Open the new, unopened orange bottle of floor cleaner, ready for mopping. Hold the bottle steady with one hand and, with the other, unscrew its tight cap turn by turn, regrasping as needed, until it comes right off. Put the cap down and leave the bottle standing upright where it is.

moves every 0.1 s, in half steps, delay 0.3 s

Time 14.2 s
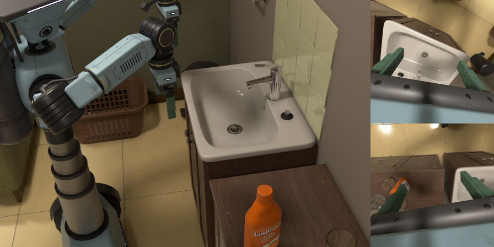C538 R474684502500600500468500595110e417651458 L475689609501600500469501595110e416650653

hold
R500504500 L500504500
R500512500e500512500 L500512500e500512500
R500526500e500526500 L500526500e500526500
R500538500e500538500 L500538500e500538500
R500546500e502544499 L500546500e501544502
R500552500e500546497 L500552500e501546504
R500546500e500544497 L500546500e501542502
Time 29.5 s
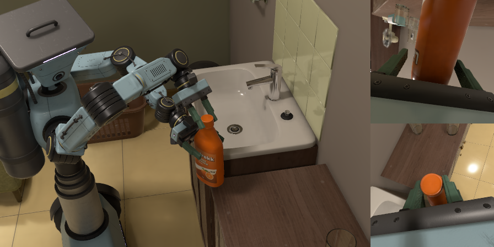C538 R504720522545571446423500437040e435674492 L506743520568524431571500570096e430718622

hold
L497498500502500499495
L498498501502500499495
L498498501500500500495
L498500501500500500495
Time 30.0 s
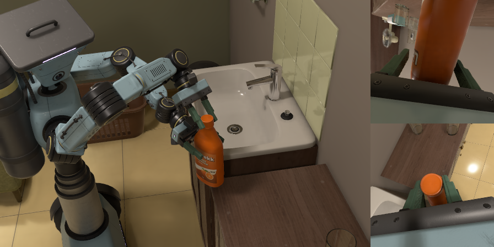C538 R504720522545571446423500437040e435674492 L506743520568524431571500570088e430719621

L498500501500500500495
L500500500500500500495
L500498500500500500495
L497498500500500500495
L497498500500500500495
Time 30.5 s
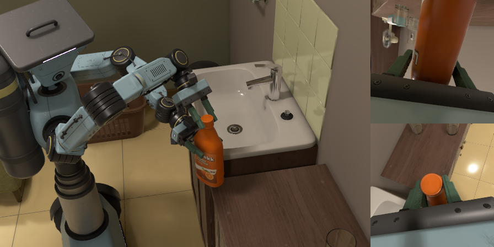C538 R504720522545571446423500437040e435674492 L506743520568525431571500570078e430718621

L500500500500500500495
L500500500500500500495
L498500501500500500495
L498498501500500500495
hold
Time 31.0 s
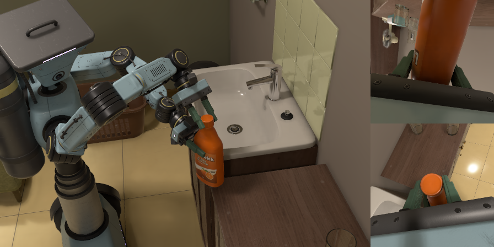C538 R504720522545571446423500437040e435674492 L506743520568525431571500570066e430718621

L500498500500500500495
hold
L498500501500500500504
hold
hold
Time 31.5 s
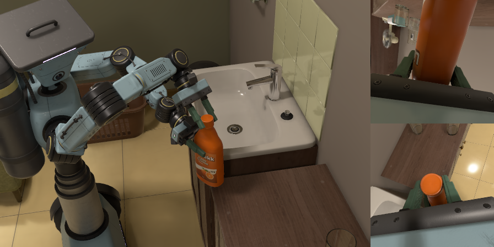C538 R504720522545571446423501437040e435674492 L506743520568525431572500570063e430718621

hold
hold
L498498501
hold
hold
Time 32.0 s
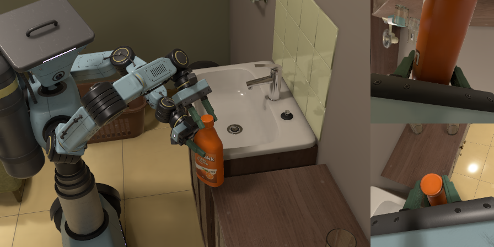C538 R504720522545571446423500437040e435674492 L506743520568525431572500570063e430718621

R500500500498500501526
Re506506498
hold
hold
hold
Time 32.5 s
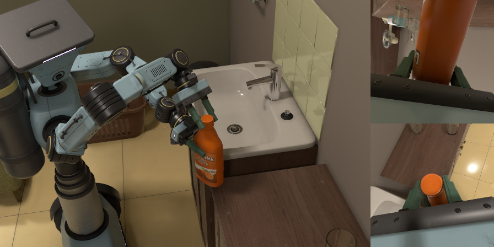C538 R504720522544571446423500437048e435674492 L506744520568526431572500570063e430718621

hold
R498502501506500505500e507512490
R497502502518500514500e511522479
R498502501526500520500
R497500502528500524500
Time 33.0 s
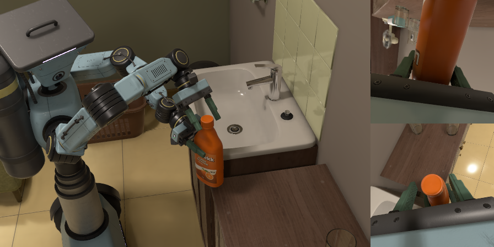C538 R504720522544571446423500437066e435674492 L506743520568525431572500570063e430718621

R495500504528500524500
R495502504530500522500
R497502502530500522500
R497500502528500524500
R496500505528500524500
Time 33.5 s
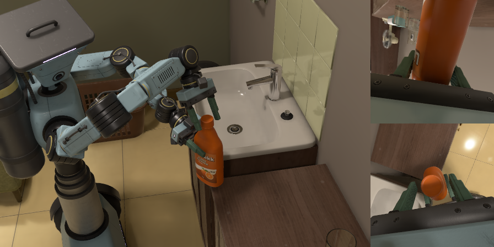C538 R504721523528590466423500437066e438679487 L506743520568525431572500570063e430718621

R496498505527500522500
R497498502523512517500
R497498502516532508500e508510497
R497500502508560501500
R497500500506586498500
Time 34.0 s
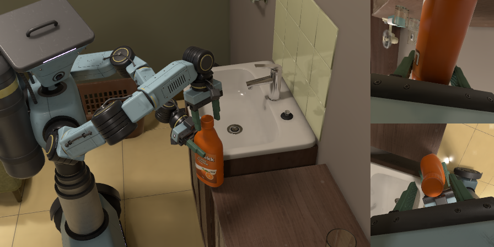C538 R503721524509599489422500437066e441684485 L506743520568525431572500570063e430718621

R498496501506602498500e495488506
R498496501506606501500
R498498501505594504500
R498498501504572502500
R498498501503546500500
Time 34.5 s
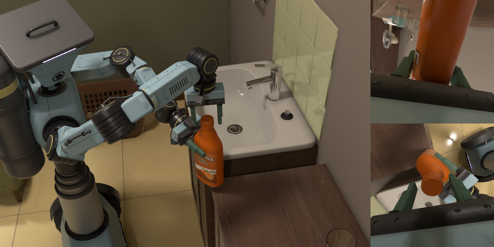C538 R503720524502600497400502505066e441683485 L506743520568525431572500570063e430718621

R498500501503520500500
hold
hold
hold
hold
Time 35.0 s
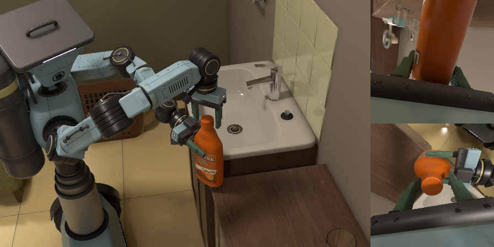C538 R503720524500600500414500551066e440681487 L506743520568525431572500570063e430718621

hold
R497500500
hold
hold
hold
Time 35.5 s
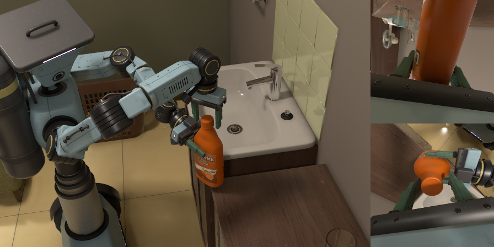C538 R503720524500600500414500550066e440681487 L506743520568525431572500570063e430718621

R500502500500510500496
R500504500500518500460
R500502500500514500460
R498500501500506500460
R498498501500502500490
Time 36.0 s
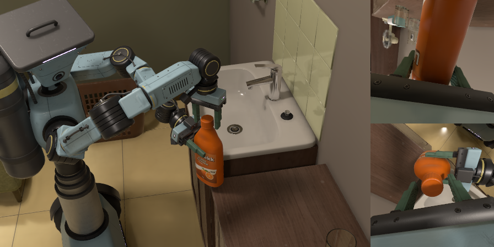C538 R503721524500600500416500555055e439681487 L506743520568525431572500570063e430718621

R500498500500500500490
R500498500500500500490
hold
hold
hold
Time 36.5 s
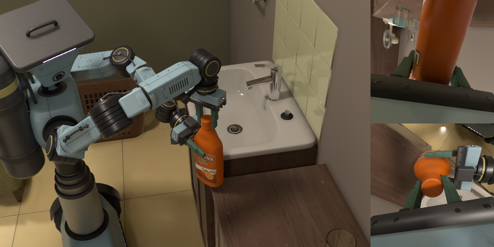C538 R503721524500600500418499557040e439681487 L506743520567526431572500570063e430718621

hold
R498500501499480498500e505508494
R498498501499454498500
R497500500500422500500
R497498500500400500500
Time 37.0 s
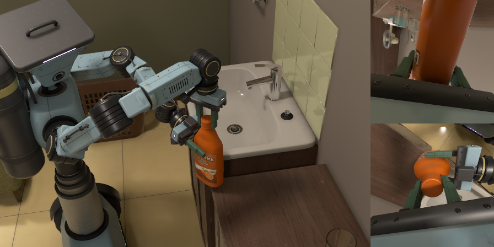C538 R503721524500600500417500556040e439681487 L506743520568525431571500570063e430717621

R498498501500392500500e511520491
R498500501500392500500
R500500500500394500500
R497498500500396500500
R498498501500396500500e512516493
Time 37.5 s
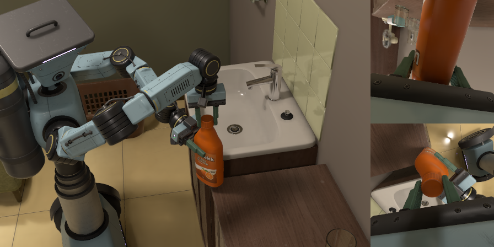C538 R503721524500600500402500480040e442684485 L506743520568525431572500570063e430718621

R500500500500394500500
R500500500500396500500
R497498500500396500500e509514498
R497498500500396500500
R500500500498396501500
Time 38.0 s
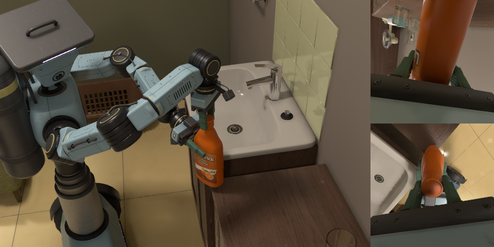C538 R503721524500600500463500407040e444688483 L506743520568526431571500570063e430718621

R500498500498394501500
R497498500500394500500
R497500500500396500500
R497500500498396501500e497494502
R498498501498396501500
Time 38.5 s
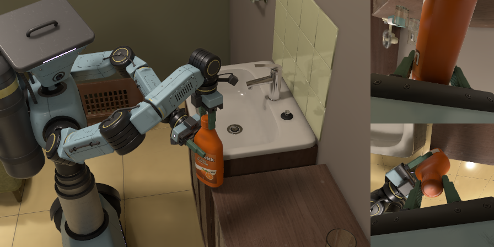C538 R503721524500600501558500418040e446691483 L506743520568526431571500570063e430718620

R498498501499394498500
R499500498500394500500e501498502
R499500498498396501500
R498498501499396498500
R498498501499394498500e500496503
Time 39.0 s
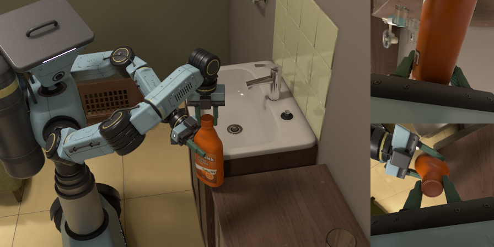C538 R503720524500600501600500493040e446691482 L506743520568525431571500570063e430718621

R499500498498394501500
R499498498500400500500
R500500500499418498500e498498501
R498498501499440498500
R498490501500468500500
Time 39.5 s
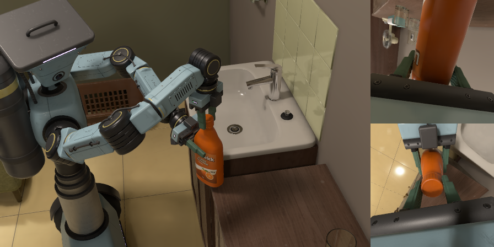C538 R503720524500600500552500585040e446691483 L506743520568525431571500570063e430718621

R498486501500490500500
R498490501
R497494500500500500500
hold
hold
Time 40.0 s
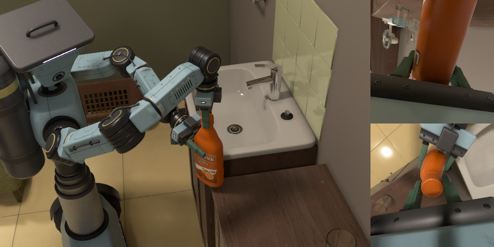C538 R503719524500600500518500598040e445690483 L506743520568525431572500570063e430718621

R500482500
R503466498500502500500
R521466484502510499500
R543478467502520499500
R560506456503530498500
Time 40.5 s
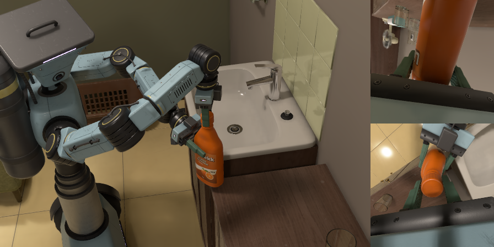C538 R503717524500600500518500598040e445689484 L506743520568525431572500570063e430718621

R564532458502534496500
R554552468504536495500
R545564480504536495500
R537568489504536495500
R534568494504536495500
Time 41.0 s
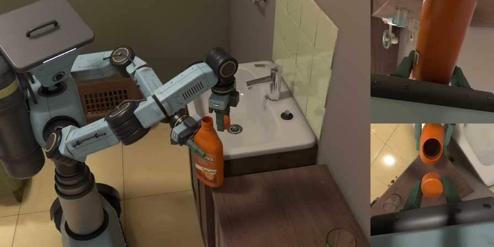C538 R517717515502600503541497591040e449690491 L506743520568525431572500570063e430718621

R529568495504538495500
R526568498504538495500
R526568498502536496500
R526570498501536494500e511530489
R526572498502536493500
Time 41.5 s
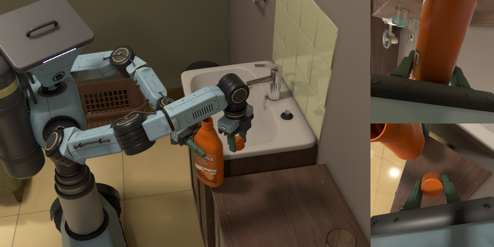C538 R526736512508600505570491571040e452697488 L506743520568525431572500570063e430718621

R526574498502536493500
R526578498501536494500
R527582499501536494500
R528586496500534493500
R525584496501528494500
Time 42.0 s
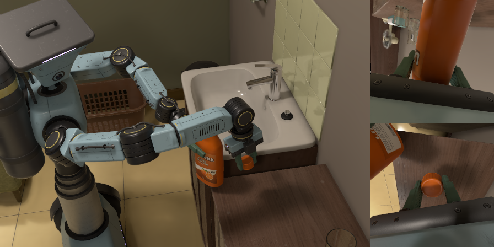C538 R534756511514599503589487543040e455704485 L506743520568525431572500570063e430718621

R519576498500518497500
R513562500499508498500
R506546501e507510512
R503534500e504502512
R500516500
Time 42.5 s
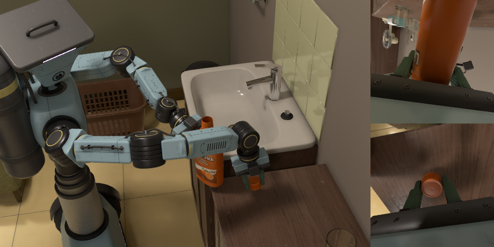C538 R540779511517599499597483519040e460712488 L506743520568525431572500570063e430718621

hold
hold
R498502501
R498506501
hold
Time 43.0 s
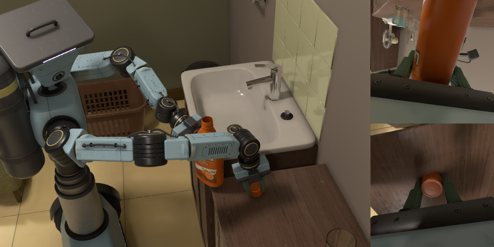C538 R541785511518598499597483519040e461714491 L506743520568525431572500570063e430718621

hold
R498504501500500500526
R498498501
R496482501
R493460500
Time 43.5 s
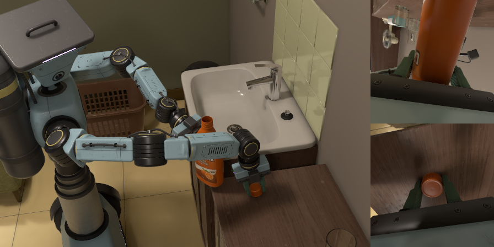C538 R541785511518598499597483519040e461714491 L506743520568525431572500570063e430718621

R490428500499498498500
R486408501496494498500
R482398499490488497500
R477394500486482498500
R476394501485478497500
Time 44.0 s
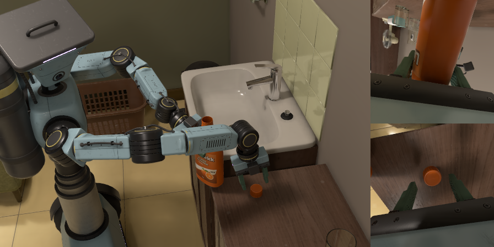C538 R540774511518598498596483521066e459710490 L506743520568525431572500570063e430718621

R474394500482476496500
R475394497479474496500
R474394500479474496500
R471394502481474495500
R466396506479472496500e475470497
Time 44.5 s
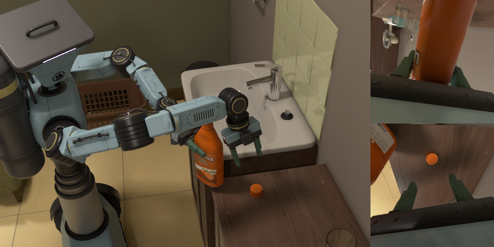C538 R534745510523597488590484541066e452695489 L506743520568525431572500570063e430718621

R460400511479472496500e475474494
R452408517482474496500e468466497
R438422530482476496500e459462496
R428440541482476496500
R424466546484480495500
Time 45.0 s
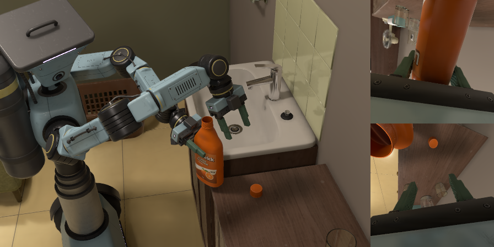C538 R525717512532592477575490565066e444685489 L506743520568525431572500570063e430718621

R424488549486484498500
R431502545490488500500
R447510539494492499500
R467520523497496500500
R485524509500498500500
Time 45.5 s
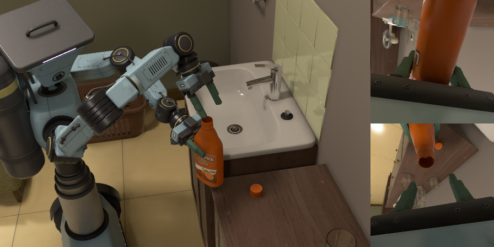C538 R505706523541586470561499580066e433676487 L506743520568525431572500570063e430718621

R497516502
hold
R498500501
hold
R499502498
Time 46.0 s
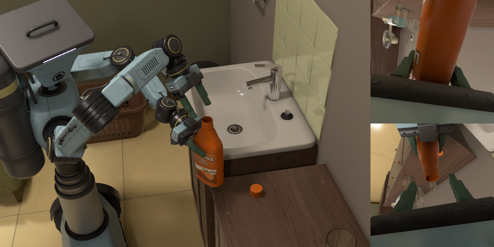C538 R499710527542586470558500581066e430674485 L506743520568525431572500570063e430718621

R506514495
R514528489
R519540483e516522485
R521542481
R517536487
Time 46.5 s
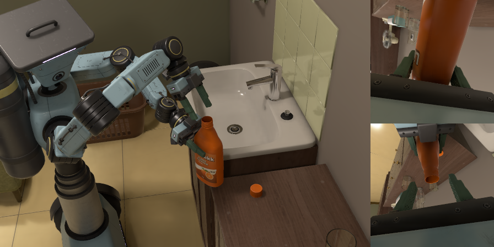C538 R500713527542586470558500581066e431675485 L506743520568525431572500570063e430718621

R513524490
R505512494
hold
hold
R498498501500500500460
